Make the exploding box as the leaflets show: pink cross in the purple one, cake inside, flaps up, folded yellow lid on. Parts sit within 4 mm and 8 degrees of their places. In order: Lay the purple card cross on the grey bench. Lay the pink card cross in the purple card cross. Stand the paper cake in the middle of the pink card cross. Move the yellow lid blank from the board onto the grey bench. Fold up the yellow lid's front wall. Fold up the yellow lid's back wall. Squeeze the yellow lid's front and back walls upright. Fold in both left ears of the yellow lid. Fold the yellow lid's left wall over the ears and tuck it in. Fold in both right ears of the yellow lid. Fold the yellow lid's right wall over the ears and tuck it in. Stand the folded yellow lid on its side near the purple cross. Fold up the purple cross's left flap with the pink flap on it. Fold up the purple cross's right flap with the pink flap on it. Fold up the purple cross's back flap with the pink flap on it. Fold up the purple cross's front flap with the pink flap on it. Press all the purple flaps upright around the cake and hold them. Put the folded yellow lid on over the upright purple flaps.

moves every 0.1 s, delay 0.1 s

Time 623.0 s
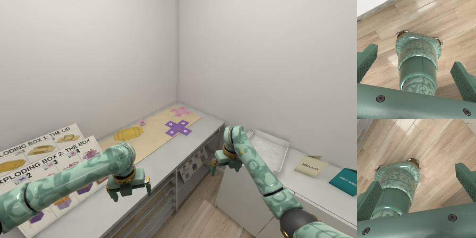C534 R553641346499600500598501519110e580608282 L458634316500600500598500518110e400583273

hold
B501498502
B503493508
L501500500 B505487516
B508480525
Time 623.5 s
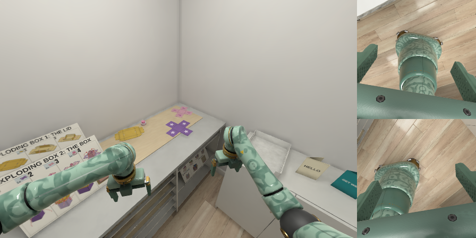C534 R554641346500600500598500519110e580609281 L459634317500600501598500518110e400583274

B511474532
R501500500 B514468539
B517462547
B520457554
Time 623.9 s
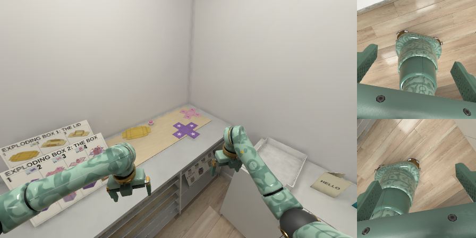C534 R554641346499600500598500519110e580609282 L459634316500600501598500518110e400583273

B522453559
B524449565
B526445569
B527442573
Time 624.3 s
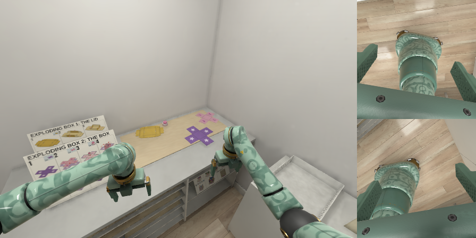C534 R553641346499600500598500519110e580609282 L458634317500600501598500518110e400583273

B529440575
B530438577
B530437579
B531436580
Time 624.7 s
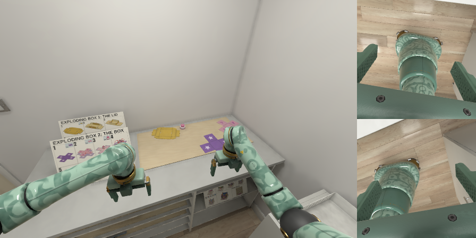C534 R553641346499600500598501519110e579609282 L458634316500600501598500518110e400583273

B530437579
B530438578
B529440576
B528442573
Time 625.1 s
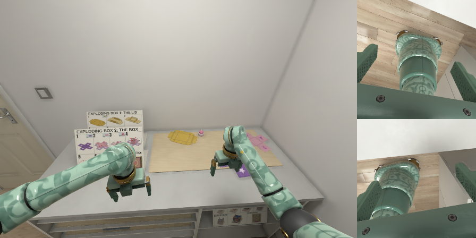C534 R553641346499600500598501519110e579608282 L458634316500600500598500518110e399583273

B526445569
B524448565
B522453559
B519458553
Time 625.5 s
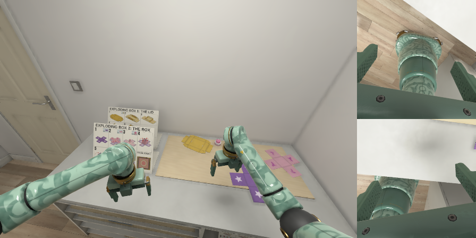C534 R553641346499600500598501519110e579608282 L458634316500600500598500518110e399583273

B517463546
B514467540
B511474532
B509480524
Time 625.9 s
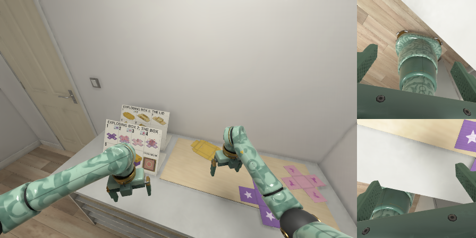C534 R553641346499600500598501519110e579608281 L458634316500600500598500518110e399583273

B506487516
B502493508
hold
hold
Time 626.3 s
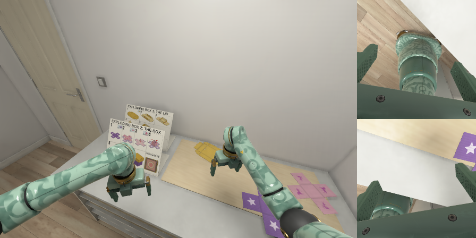C534 R553641346499600500598501519110e580608281 L458634316500600500598500518110e400583273

hold
hold
hold
hold
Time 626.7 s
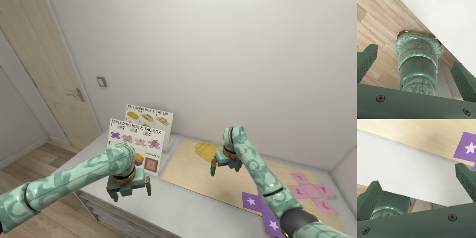C534 R553641346499600500598501519110e580609281 L458634316500600500598500518110e400583273

hold
hold
R502500501501498499500
R505501504502494497500
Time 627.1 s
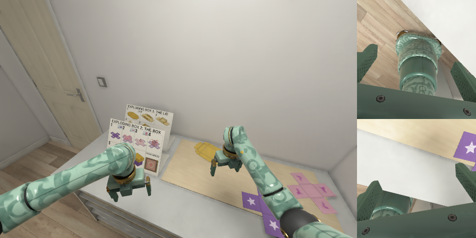C534 R554641346500600501598500520110e580609282 L458634316500600500598500518110e400583273

R508502506502490495500
R511502509503486493500
R515502511504482491500
R518502514504479488500
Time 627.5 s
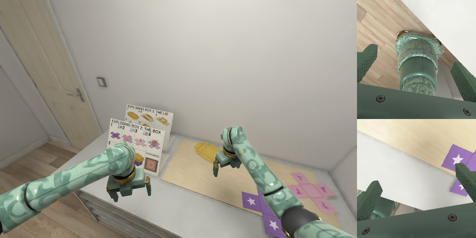C534 R559642350510599506591489540110e581608282 L458634316500600500598500518110e400583273

R520502517504475486500
R522501520504471484500
R524499522503468481500e504497502
R524496525501464477500e504497502
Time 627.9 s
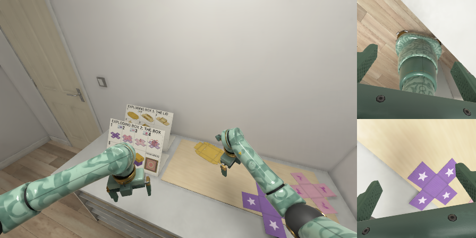C534 R568643359528594520560467572110e583606284 L458634316500600500598500518110e400583273

R525494527500461474500e507495503
R525492529498460472500e509495502
R524489532496457468500e508494503
R522486533493455463500e509494503
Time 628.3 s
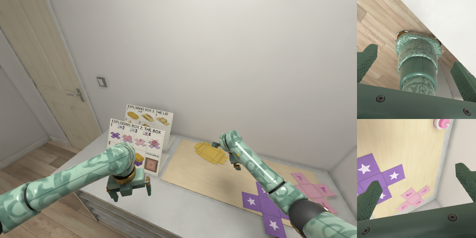C534 R579640372547578541489459590110e587603285 L458634316500600500598500518110e400583273

R518484534491455460500e510493503
R514484534489455456500e511493502
R510483533487455452500e511492501
R505484532486455448500e512492501
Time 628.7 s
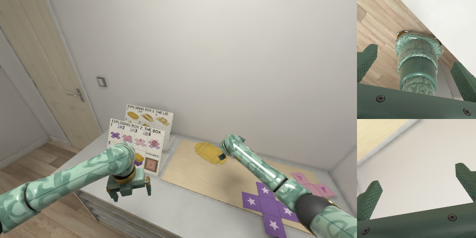C534 R585634385554556563425497566110e590601287 L458634316500600500598500518110e400583273

R500486529485456445500e512492501
R496490526484457442500e513491500
R493494523484458439500e513490500
R490500518484459436500e513491500
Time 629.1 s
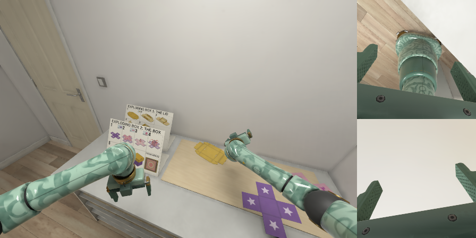C534 R585629398541531586434575504110e595597288 L458634316500600500598500518110e400583273

R487505512485460435500e513491500
R486510508487460434500e513490500
R484515504490460434500e511489502
R482518501492459434500e508488504
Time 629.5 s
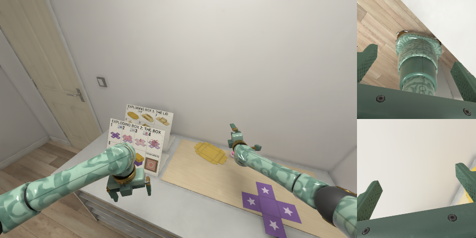C534 R578633404506524597550583476110e601591288 L458634316500600500598500518110e400583273

R484521496494458434500e507488505
R489525491496457436500e507488505
R496530485496457440500e507488505
R503533479497457442500e506488504
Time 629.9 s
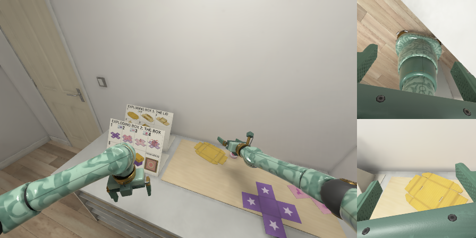C534 R573643401478538590598512519110e603588290 L458634316500600500598500518110e400583273

R511533475497456446500e506489504
R518532472497456450500e505489504
R526530469496457454500e505489503
R531526468495457459500e505489503
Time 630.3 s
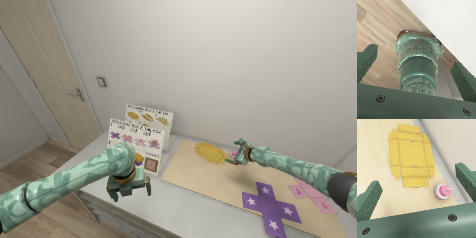C534 R579657390466565568546448572110e605583291 L458634316500600500598500518110e400583273

R536523466494458463500e505490503
R538520465493460467500e505491502
R539515466492462472500e503492502
R540510467490464476500e502493502
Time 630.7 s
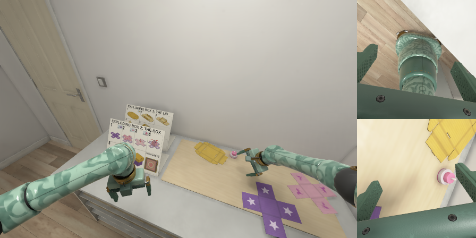C534 R597668373475589538456455578110e608578292 L458634316500600500598500518110e400583273

R538506469490468479500e503494502
R536503472490471482500e503494501
R534500474490474486500e502495501
R530498477491478489500e502496502
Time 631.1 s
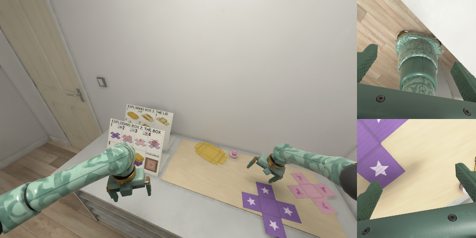C534 R612670361488598517419480555110e609576292 L458634316500600500598500518110e400583273

R525498480491482491500
R520498484492485493500
R516497488494488495500
R511497492496493496500
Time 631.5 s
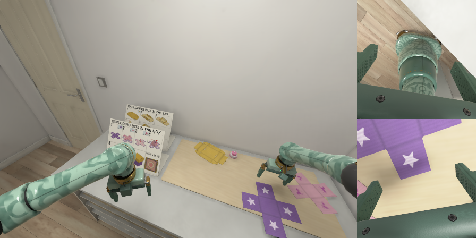C534 R623669353498600502405497531110e610574292 L458635316500600500598500518110e400583273

R506498495498496498500
hold
hold
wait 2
L499502499500502500500
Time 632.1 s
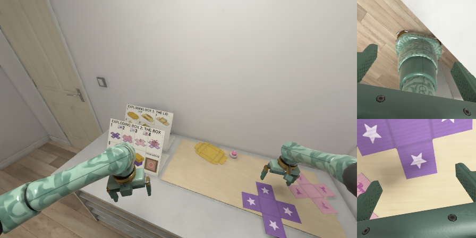C534 R625669352500600500404500527110e610574292 L458635316500600500598500518110e400583273

L498505498499506500500e498498500
L496508498498510500500e496495501
L493511498498514500500e495495500
L491515497498517499500e494495499
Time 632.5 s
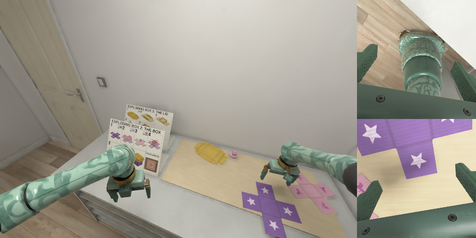C534 R625669352500600500404500527110e610574292 L457637316500600499600500509110e399582273

L489517497498520499500e493493499
L486520497498523499500e492492499
L483521498498525498500e491491498
L480521499499526498500e491491497
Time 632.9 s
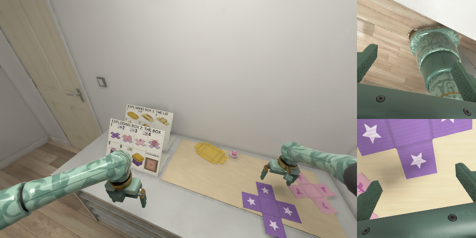C534 R625668352500600500404500527110e611574292 L452646315500600495597498474110e395578272

L478521499500527498500e490490497
L476521499501527498500e490490497
L473520500501527498500e490491496
L473519500502526499500e491491496
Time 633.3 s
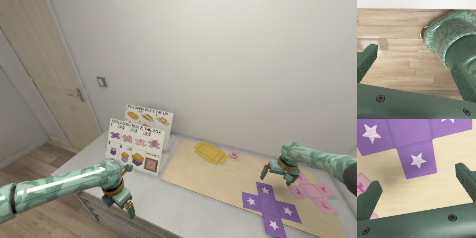C534 R625668352500600500404500527110e611574292 L441656315501600495578496437110e391574271

L473517501502524499500e491491496
L474513501502522499500e492493496
L476511500503519500500e493493497
L480509500502516500500e495494497
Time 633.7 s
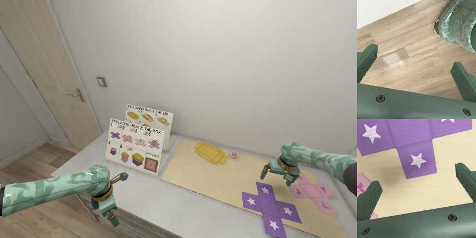C534 R625668352500600500404500527110e611574292 L431662315501600497554497416110e388572270

L484506501502512500500e496496498
L489504500502508501500e497497498
L494502499501504501500
hold
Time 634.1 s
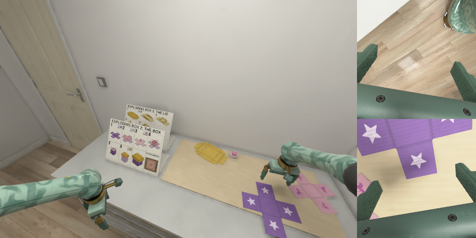C534 R625668352500600500404500527110e611574292 L424666316500600500536500407110e386570269

L500500500500500500500
hold
hold
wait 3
Re504499500 L500499500e498501500
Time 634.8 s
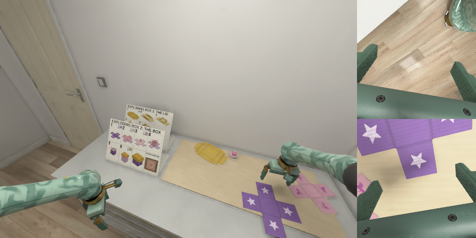C534 R625669352500600500404500527110e610574292 L423666316500600500535500407110e386570269

R500499499 Le497502500
hold
Re505501498 Le497502500
Re506502498 Le496504499
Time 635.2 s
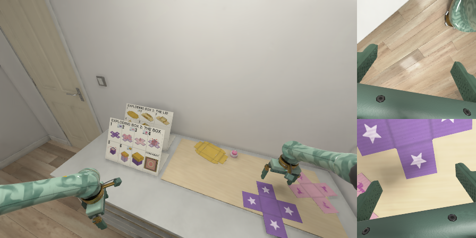C534 R625666351500600500404500527110e613571291 L423663316500600500536500407110e385568268

Re507503497 Le496505499
Re507503497 L500498500e496504500
R500499500e508503497 Le495505500
Re508504497 Le495505500
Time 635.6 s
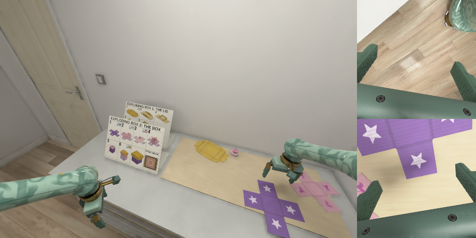C534 R625660351500600500404500527110e616567289 L423658315500600500535500406110e383565267

Re508505496 Le495506499
Re507505496 Le495507499
Re507506496 Le495507500
Re508507496 Le495507500
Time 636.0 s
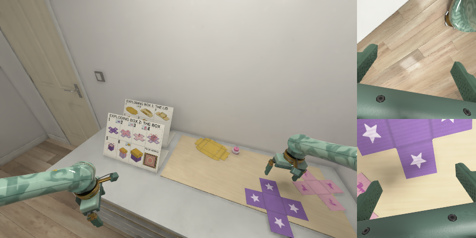C534 R625654350500600500404500527110e620563286 L424651314500600500535500407110e381561266

Re508508495 L500499500e495508499
Re507509495 Le495509499
Re507509496 Le495508500
Re507510495 L500500500e495509500
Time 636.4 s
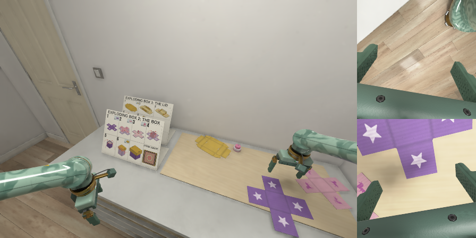C534 R626645348500600500404500527110e624558283 L424643312500600500536500407110e379557264

Re507511495 Le495510499
Re506511495 L500499500e495509499
R499499499e505512496 Le495509500
Re505512496 Le495510500
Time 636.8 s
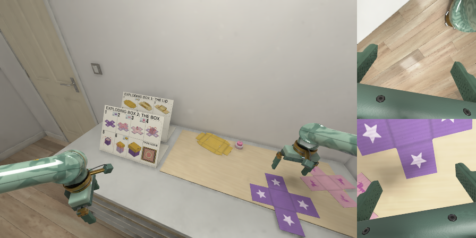C534 R626638346500600500404500527110e626554279 L424635310500600500536500407110e378552262

Re505513496 L500500500e495510500
R500500500e504514496 Le495511500
Re504514497 Le496510500
Re503513497 Le496509500
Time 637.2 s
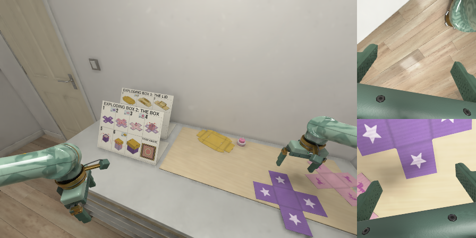C534 R626628344500600500404500527110e630551274 L425625308500600500535500407110e375548259

Re503513497 Le496509500
Re503513498 Le496509500
Re503514498 Le496510501
R499500500e503516498 Le496511501
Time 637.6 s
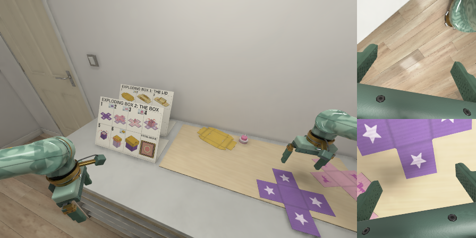C534 R627619341500600500404500527110e632549270 L425616305500600500535500407110e374544256

Re503518498 Le496512500
Re502517498 Le496511501
R500500499e502517499 Le497511501
Re502517499 Le497511501
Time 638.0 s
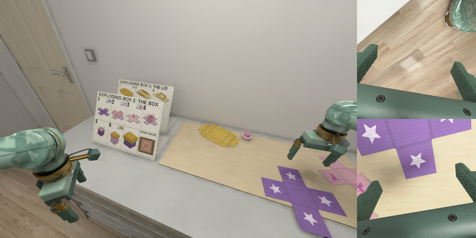C534 R627611338500600501404500527110e633546266 L426608302500600500535500407110e373539253

Re501516500 Le497510501
Re501515500 L500500500e498510502
Re501515501 Le498510502
Re501516501 Le498509501
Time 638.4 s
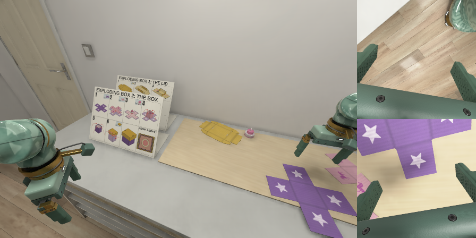C534 R628602334500600500404500527110e634545262 L426600298500600500535500407110e373536250

R500500500e501516501 Le498510501
Re500516501 Le498510502
Re500517502 L500500500e498510502
Re500518503 Le498511502
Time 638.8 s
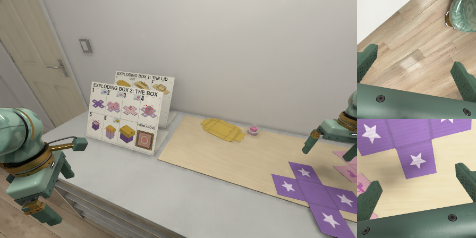C534 R629593330500600501404500527110e636545258 L427590294500600500536500407110e372532247

Re500518503 Le498511502
Re500518504 Le498511502
R499500499e500518504 Le498511502
R500501499e499516504 Le499509502
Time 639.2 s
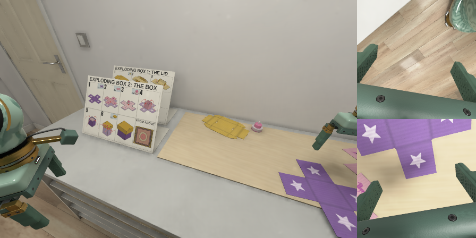C534 R630585326500600501404500527110e636542254 L428582290500600500535500407110e372527243

Re499513504 Le499508502
Re499511504 L500501500e499507502
Re499510504 Le499506502
R499501500e499509504 Le499506501
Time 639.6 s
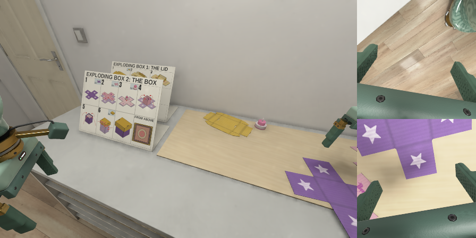C534 R630578323500600501404500527110e637542252 L428576287500600500536500407110e372524241

Re499508504
hold
Re499506503 Le500504501
hold
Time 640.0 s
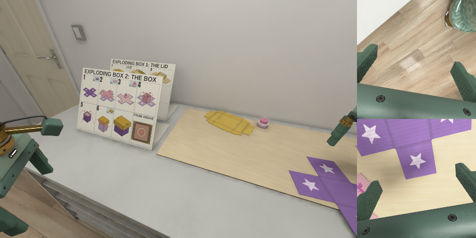C534 R630575321500600500404500527110e637542251 L429572285500600500536500407110e372523240

R500501500
hold
Re500503501
hold
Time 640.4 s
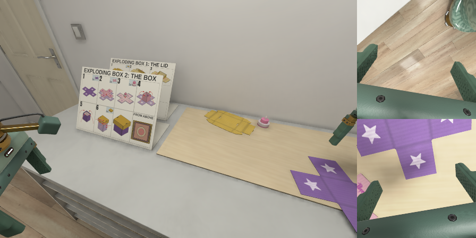C534 R631574320500600500404500527110e637542251 L429571284500600500536500407110e373522239

hold
hold
hold
R501518499500500500484
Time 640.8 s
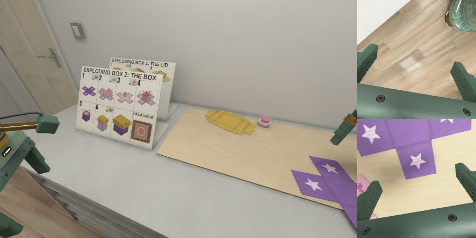C534 R631573320500600500404500527110e637542251 L429570284500600500536500407110e373522239

R501536499
R502542499
R501542499500500500500
R501541498
